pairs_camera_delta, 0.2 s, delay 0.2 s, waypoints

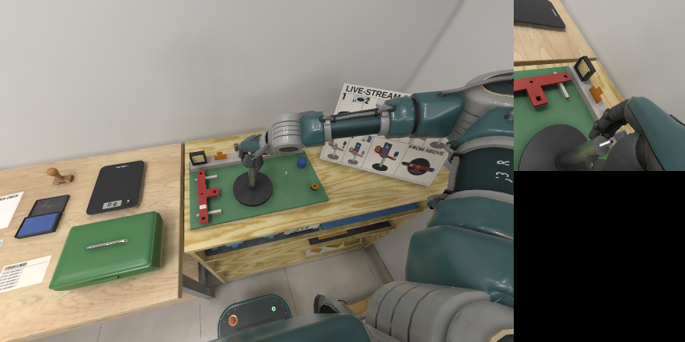R -15 -17 611, 1 60 80, -70 -57 43, 18, tips 14 31 124, 24 63 125, 6 63 125, -10 43 56, -22 42 50. Base. Head -13 53. Camera 632, 0 -60 -80

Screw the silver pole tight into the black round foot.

position x=+0 y=+1 z=+1 rotation rx=+0.3 ry=+29.3 rz=+39.7 grip=-15 thumb thumb_x=+3 thumb_y=+12 thumb_z=-3 index index_x=-1 index_y=-7 index_z=-2 middle middle_x=+0 middle_y=-5 middle_z=-2 ring ring_x=+0 ring_y=+0 ring_z=+0 little little_x=+0 little_y=+0 little_z=+0 | base forward=+0 left=+0 turn_left=+0.0 | head pan=+0.8 tilt=+0.1
